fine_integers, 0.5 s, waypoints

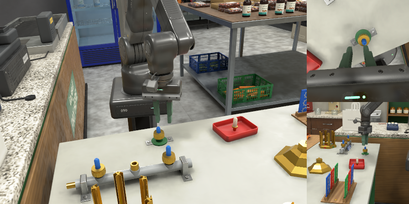R 456 69 83, 0 1 -100, -28 -96 -1, 26. Camera 1181 7 495, -90 4 -44, 7 100 -6
45597,6918,8273,-30987,4452,-35,2559

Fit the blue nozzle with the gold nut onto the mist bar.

45772,5059,5340,-31067,4455,-56,2559
